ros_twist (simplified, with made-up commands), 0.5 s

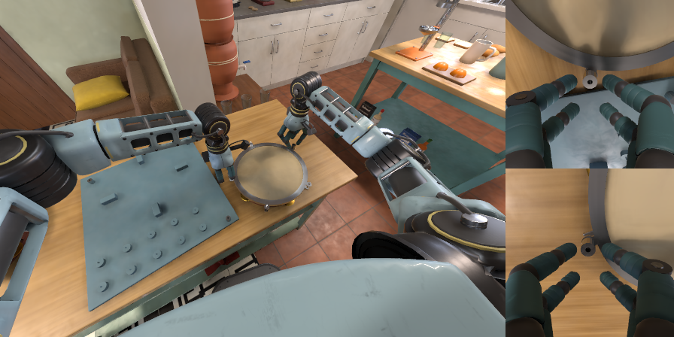R 531 -312 70, 0 0 -100, -16 99 0, 25, tips 19 -21 131, 19 20 131, -19 20 131, -19 -20 131. L 458 -28 70, 0 0 -100, -100 -6 0, 26, tips 19 21 130, 19 -21 131, -19 -20 131, -19 20 131. Base. Head -18 54. Camera 124 -23 551, 55 -17 -82, -30 -95 0

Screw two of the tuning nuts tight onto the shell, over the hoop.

right_twist: {linear: {x: -0.027, y: 0.022, z: 0.000}, angular: {x: 0.00, y: 0.00, z: 1.96}}
right_gripper: {position: 0.026}
right_thumb: {thumb_x: 0.000, thumb_y: 0.000, thumb_z: 0.000}
right_index: {index_x: 0.000, index_y: 0.000, index_z: 0.000}
right_middle: {middle_x: 0.000, middle_y: 0.000, middle_z: 0.000}
right_ring: {ring_x: 0.000, ring_y: 0.000, ring_z: 0.000}
left_twist: {linear: {x: -0.025, y: -0.024, z: 0.000}, angular: {x: 0.01, y: 0.00, z: 2.00}}
left_gripper: {position: 0.026}
left_thumb: {thumb_x: 0.000, thumb_y: -0.001, thumb_z: 0.002}
left_index: {index_x: 0.000, index_y: 0.000, index_z: 0.000}
left_middle: {middle_x: 0.000, middle_y: 0.000, middle_z: 0.000}
left_ring: {ring_x: 0.000, ring_y: 0.000, ring_z: 0.000}
cmd_vel: {linear: {x: 0.000, y: 0.000}, angular: {z: 0.000}}
head: {pan: 0.00, tilt: 0.00}
